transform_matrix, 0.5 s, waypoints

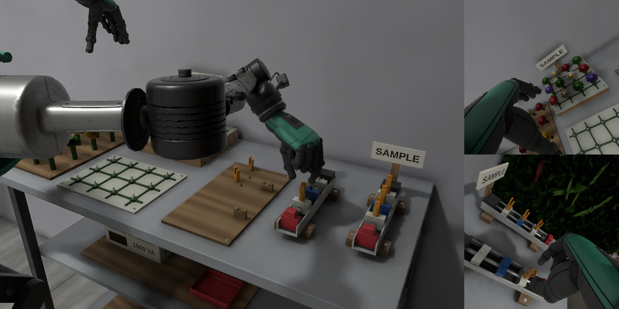R 469 -551 114, -2 -6 -100, -11 -99 7, 15, tips 15 26 124, 16 68 126, 6 44 68, -10 42 60, -22 40 54. L 494 -55 335, 0 0 -100, -100 0 0, 96, tips 15 12 123, 21 -106 124, 4 -106 125, -13 -107 122, -28 -104 102. Base. Camera -249 -764 514, 80 41 -43, 46 -89 -1
right matrix: 0.993 -0.114 -0.020 0.469 -0.115 -0.991 -0.064 -0.551 -0.013 0.066 -0.998 0.114; gripper: 0.015; thumb: 0.015 0.026 0.124; index: 0.016 0.068 0.126; middle: 0.006 0.044 0.068; ring: -0.010 0.042 0.060; little: -0.022 0.040 0.054
left matrix: 0.001 -1.000 -0.001 0.494 -1.000 -0.001 0.000 -0.055 0.000 0.001 -1.000 0.335; gripper: 0.096; thumb: 0.015 0.012 0.123; index: 0.021 -0.106 0.124; middle: 0.004 -0.106 0.125; ring: -0.013 -0.107 0.122; little: -0.028 -0.104 0.102
base: 0.000 0.000 0.000

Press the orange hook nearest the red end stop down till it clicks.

right matrix: 0.994 -0.114 0.002 0.474 -0.114 -0.994 -0.006 -0.533 0.002 0.005 -1.000 0.118; gripper: 0.017; thumb: 0.015 0.025 0.124; index: 0.015 0.068 0.126; middle: 0.006 0.044 0.072; ring: -0.010 0.042 0.065; little: -0.022 0.040 0.058
